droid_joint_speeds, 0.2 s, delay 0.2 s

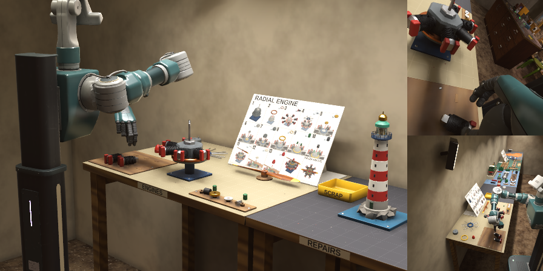R joints 101 9 -110 98 -60 102 35, 385 7 902, 0 -2 -100, -65 -76 1, 43, tips 15 18 124, 24 76 125, 6 76 125, -10 40 66, -21 39 59. Torso joints 638. Base. Camera -1440 -1361 1433, 85 48 -22, 50 -87 0

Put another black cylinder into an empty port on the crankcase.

[0.00, 0.00, 0.00, 0.00, 0.00, 0.00, 0.00, 0.55, 0.000, 0.000, 0.000, 0.000, 0.000, 0.000, 0.000, 0.000, 0.000, 0.000, 0.000, 0.000, 0.000, 0.000, 0.000, 0.000, 0.000, 0.000, 0.00]
